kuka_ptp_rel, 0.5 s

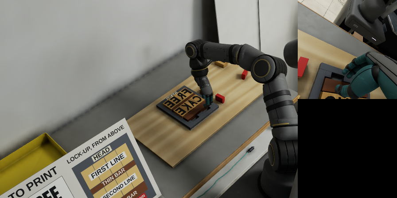R joints 42 52 47 69 -25 96 -151, 483 -112 71, 19 -9 -98, -88 43 -21, 26, tips 13 21 104, 18 59 105, 3 60 105. Torso joints 522. Base. Camera -239 719 1082, 59 -45 -67, -67 -74 -9

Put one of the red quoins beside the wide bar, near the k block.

PTP_REL {A1 11.30, A2 3.90, A3 -4.48, A4 -6.79, A5 18.64, A6 -4.96, A7 26.54}
GRIP(24.9)
SET_thumb({thumb_x 0.1, thumb_y -1.7, thumb_z 0.1})
SET_index({index_x -0.4, index_y -0.6, index_z 0.3})
SET_middle({middle_x -0.3, middle_y -2.2, middle_z 0.3})
